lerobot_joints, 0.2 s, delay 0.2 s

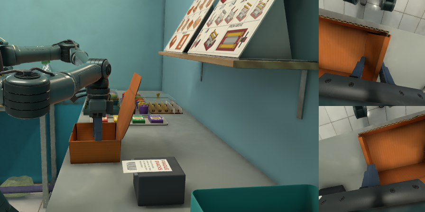R joints 80 33 -78 100 -98 98 -113, 457 -121 83, 0 -1 -100, 3 100 -1, 0. L joints 97 28 -109 99 -86 73 -111, 448 89 37, 0 -1 -100, 1 100 -1, 36. Torso joints 323. Base. Camera 461 -1040 361, 19 96 -19, 98 -19 4
{"right_j1.pos": 79.7, "right_j2.pos": 33.0, "right_j3.pos": -78.1, "right_j4.pos": 100.0, "right_j5.pos": -97.9, "right_j6.pos": 98.2, "right_j7.pos": -112.5, "right_grip.pos": 0, "left_j1.pos": 97.4, "left_j2.pos": 27.5, "left_j3.pos": -109.0, "left_j4.pos": 99.3, "left_j5.pos": -85.5, "left_j6.pos": 73.1, "left_j7.pos": -110.7, "left_grip.pos": 33, "t1.pos": 322.7, "forward.pos": 0.0, "left.pos": 0.0, "turn_left.pos": 0.0}

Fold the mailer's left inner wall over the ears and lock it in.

{"right_j1.pos": 78.7, "right_j2.pos": 32.8, "right_j3.pos": -78.6, "right_j4.pos": 99.6, "right_j5.pos": -98.1, "right_j6.pos": 97.1, "right_j7.pos": -113.0, "right_grip.pos": 0, "left_j1.pos": 95.6, "left_j2.pos": 27.9, "left_j3.pos": -110.1, "left_j4.pos": 98.7, "left_j5.pos": -87.2, "left_j6.pos": 71.8, "left_j7.pos": -111.3, "left_grip.pos": 20, "t1.pos": 321.9, "forward.pos": 0.0, "left.pos": 0.0, "turn_left.pos": 0.0}
